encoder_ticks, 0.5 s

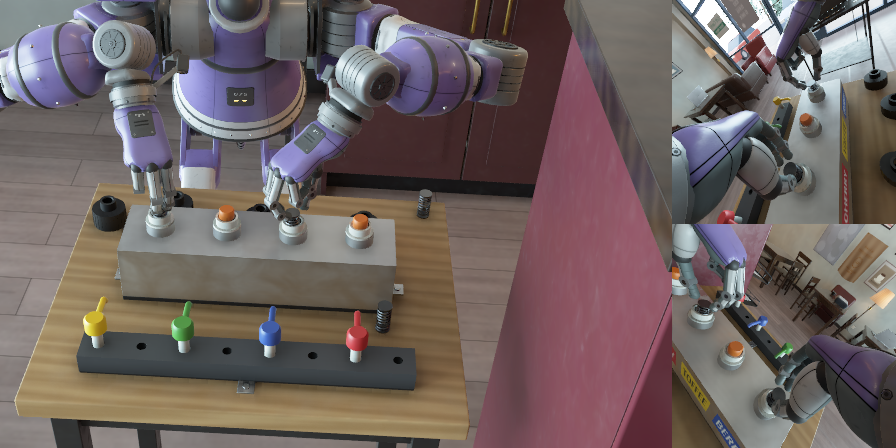R joints 121 50 -60 126 70 -93 57, 493 -122 979, 2 1 -100, 97 24 2, 20, tips 13 28 124, 24 63 125, 6 63 126, -10 43 56. L joints 133 48 -78 107 99 -68 2, 517 75 979, 1 -1 -100, -51 86 -2, 20, tips 15 -30 124, 24 -65 125, 6 -64 125, -10 -44 55. Torso joints 287. Base. Camera 1559 -3 1789, -77 11 -63, 9 99 5
3426,2615,1361,3483,2845,986,2694,20,13,28,124,24,63,125,6,63,126,-10,43,56,3557,2589,1165,3266,3173,1278,2073,20,15,-30,124,24,-65,125,6,-64,125,-10,-44,55,287,0,0,2048

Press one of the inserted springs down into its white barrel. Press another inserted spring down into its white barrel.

3417,2581,1344,3413,2823,1000,2655,37,14,20,124,24,73,125,7,73,126,-10,41,66,3549,2530,1154,3221,3150,1282,2083,36,15,-21,125,24,-73,125,6,-73,125,-10,-41,65,290,0,0,2048
